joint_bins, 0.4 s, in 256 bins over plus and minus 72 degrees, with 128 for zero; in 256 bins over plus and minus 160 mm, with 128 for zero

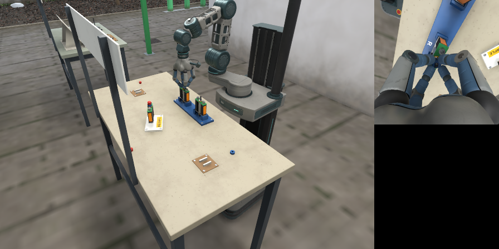R joints 80 -76 -15 133 0 62 22, 326 -178 135, 0 0 -100, 90 -44 0, 16, tips 0 -18 157, 18 0 157, 0 18 157, -18 0 157. Torso joints 575. Base. Camera 1042 828 732, -48 -66 -58, -80 60 -2

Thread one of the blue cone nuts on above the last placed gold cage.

120 137 123 132 128 129 211 2 128 128 128 129 127 128 128 128 128 129 127 127 128 128 128 128
